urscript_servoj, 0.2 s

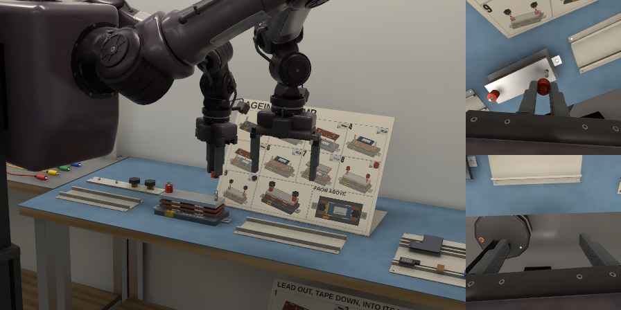R joints -31 127 28 122 -65 22 127, 410 -298 202, 0 0 -100, 31 -95 0, 110. L joints 104 0 -113 76 -70 18 -27, 499 -44 130, 0 0 -100, -25 -97 0, 18. Torso joints 731. Base. Camera -566 -924 549, 76 59 -27, 62 -78 4
servoj([-0.5388, 2.2243, 0.4896, 2.1242, -1.1370, 0.3774, 2.2229]) # right
rq_move(0) # right
servoj([1.8100, -0.0056, -1.9710, 1.3344, -1.2301, 0.3199, -0.4776]) # left
rq_move(213) # left
set_torso([0.731])
set_base([0.000, 0.000, 0.0000])

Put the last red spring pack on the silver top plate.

servoj([-0.5400, 2.2260, 0.4911, 2.1242, -1.1364, 0.3780, 2.2246]) # right
servoj([1.8075, -0.0233, -1.9664, 1.3177, -1.2311, 0.3220, -0.4742]) # left
rq_move(227) # left
set_base([0.000, 0.000, 0.0003])
